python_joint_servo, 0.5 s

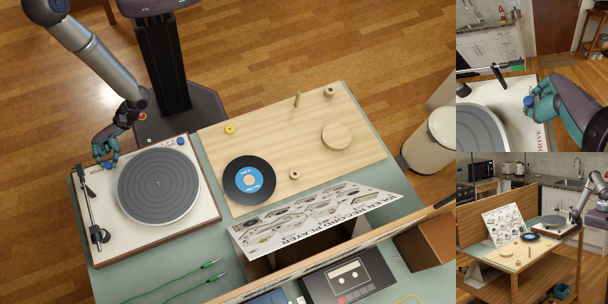R joints 47 79 26 105 36 -69 34, 491 -288 82, 64 -22 -73, -32 -95 0, 10, tips 17 29 124, 15 62 125, 7 45 62, -10 43 56, -22 42 50. Torso joints 907. Base. Camera 1055 -77 1161, -40 13 -91, 33 94 0
arm.servo_j([0.825, 1.376, 0.450, 1.829, 0.635, -1.213, 0.589])
arm.gripper.move(0.010)
arm.move_thumb(0.017, 0.029, 0.124)
arm.move_index(0.015, 0.062, 0.125)
arm.move_middle(0.007, 0.045, 0.062)
arm.move_ring(-0.010, 0.043, 0.056)
arm.move_little(-0.022, 0.042, 0.050)
torso.move(0.907)
base.move(0.000, 0.000, 0.000)

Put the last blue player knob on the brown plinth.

arm.servo_j([0.820, 1.393, 0.446, 1.815, 0.629, -1.214, 0.594])
arm.gripper.move(0.011)
arm.move_thumb(0.017, 0.026, 0.124)
arm.move_index(0.015, 0.064, 0.125)
arm.move_middle(0.007, 0.045, 0.063)
arm.move_ring(-0.010, 0.043, 0.055)
